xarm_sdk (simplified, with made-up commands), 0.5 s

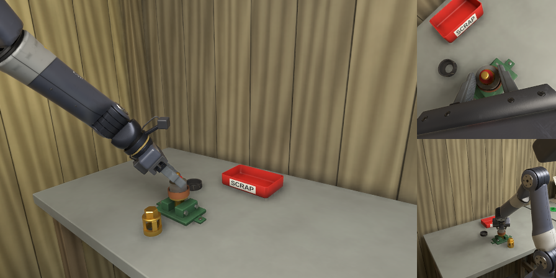R 487 -163 98, 43 -49 -76, -75 -66 1, 44. Base. Camera -58 -477 374, 89 37 -27, 37 -93 -3
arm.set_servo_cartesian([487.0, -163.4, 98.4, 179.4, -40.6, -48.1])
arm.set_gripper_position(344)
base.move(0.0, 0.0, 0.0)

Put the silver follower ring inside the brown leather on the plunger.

arm.set_servo_cartesian([486.6, -162.9, 90.0, 179.4, -40.6, -48.1])
arm.set_gripper_position(298)
